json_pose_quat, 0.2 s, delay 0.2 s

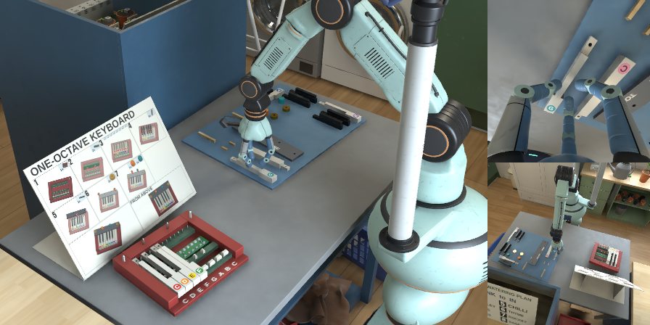R 481 112 46, 0 0 -100, 8 -100 0, 25, tips 0 -21 147, 18 10 147, -18 10 146. Base. Camera -576 1213 1140, 57 -57 -59, -70 -71 1
{"arm": {"position": [0.481, 0.112, 0.046], "rotation": [0.002, -0.999, -0.039, 0.001], "gripper": 0.025, "thumb": [0.000, -0.021, 0.147], "index": [0.018, 0.010, 0.147], "middle": [-0.018, 0.010, 0.146]}, "base": [0.000, 0.000, 0.000]}

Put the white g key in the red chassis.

{"arm": {"position": [0.481, 0.112, 0.036], "rotation": [0.002, -0.999, -0.035, 0.001]}}
